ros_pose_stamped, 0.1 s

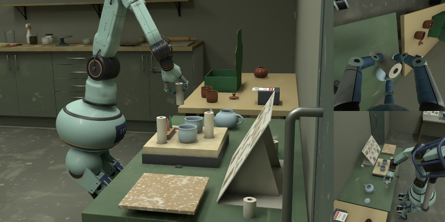R 309 48 954, 15 62 -77, 64 53 56, 32, tips 0 -24 146, 17 10 145, -25 14 146. Base. Camera 769 -2018 1362, -24 94 -24, 97 24 -3
pose: {position: {x: 0.3085, y: 0.0482, z: 0.9535}, orientation: {x: -0.348, y: -0.873, z: -0.337, w: 0.048}}
gripper: {position: 0.0322}
thumb: {thumb_x: 0.0000, thumb_y: -0.0242, thumb_z: 0.1458}
index: {index_x: 0.0171, index_y: 0.0101, index_z: 0.1449}
middle: {middle_x: -0.0248, middle_y: 0.0136, middle_z: 0.1463}
base: {forward: 0.0000, left: 0.0000, turn_left: 0.000}

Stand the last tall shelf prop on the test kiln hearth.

pose: {position: {x: 0.3171, y: -0.0121, z: 0.9615}, orientation: {x: -0.444, y: -0.832, z: -0.332, w: 0.014}}
gripper: {position: 0.0173}
thumb: {thumb_x: 0.0000, thumb_y: -0.0136, thumb_z: 0.1417}
index: {index_x: 0.0090, index_y: 0.0099, index_z: 0.1423}
middle: {middle_x: -0.0078, middle_y: 0.0009, middle_z: 0.1375}
base: {forward: 0.0001, left: 0.0000, turn_left: 0.000}
